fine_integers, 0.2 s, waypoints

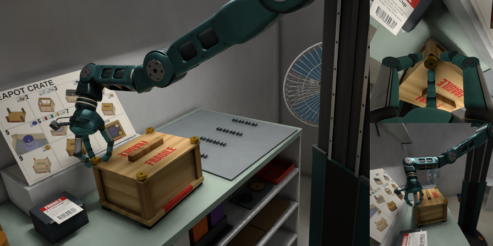R 501 -369 177, 0 0 -100, -68 -73 0, 41, tips 0 -28 153, 25 15 152, -25 14 153. Base. Camera 453 574 619, -23 -90 -37, -95 29 -11
50131,-36937,17724,29190,-11509,-31,4093,0,-2838,15262,2526,1458,15230,-2490,1438,15261,0,0,0

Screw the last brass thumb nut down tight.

50135,-36921,17822,29572,-10543,-44,4097,0,-2871,15198,2534,1459,15209,-2503,1478,15178,10,0,0
